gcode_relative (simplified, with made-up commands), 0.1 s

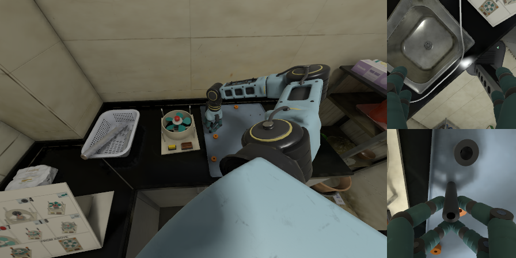R 334 -473 66, -10 6 -99, -55 -83 0, 11, tips 19 -14 130, 19 13 130, -19 5 130, -19 -5 130. L 231 391 368, 0 0 -100, 0 -100 0, 112, tips 19 66 131, 19 -66 131, -19 -66 131, -19 66 131. Base. Head -48 51. Camera 102 -57 638, 42 -46 -78, -74 -67 0

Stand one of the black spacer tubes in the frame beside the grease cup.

T1 G91 G1 X0.1 Y-0.1 Z7.9 A0.0 B0.0 C0.0 S0.0
